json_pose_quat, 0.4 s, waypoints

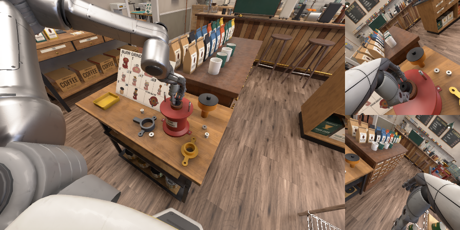R 406 -388 444, 0 0 -100, 100 0 0, 104, tips 9 -10 133, 25 112 135, 7 113 135, -11 113 131. L 539 204 196, -1 2 -100, -99 14 2, 30, tips 15 -28 134, 26 -73 136, 7 -74 135, -11 -43 71. Base. Head 25 45. Camera 127 34 547, 64 29 -71, 42 -91 0
{"right": {"position": [0.406, -0.388, 0.444], "rotation": [0.002, -0.707, -0.708, 0.000], "gripper": 0.104, "thumb": [0.009, -0.010, 0.133], "index": [0.025, 0.112, 0.135], "middle": [0.007, 0.113, 0.135], "ring": [-0.011, 0.113, 0.131]}, "left": {"position": [0.539, 0.204, 0.196], "rotation": [0.001, -0.656, 0.755, 0.012], "gripper": 0.030, "thumb": [0.015, -0.028, 0.134], "index": [0.026, -0.073, 0.136], "middle": [0.007, -0.074, 0.135], "ring": [-0.011, -0.043, 0.071]}, "base": [0.000, 0.000, 0.000], "head": [0.433, 0.791]}

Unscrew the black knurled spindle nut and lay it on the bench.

{"left": {"position": [0.541, 0.205, 0.190], "rotation": [0.000, -0.509, 0.861, -0.001], "thumb": [0.015, -0.027, 0.135]}}
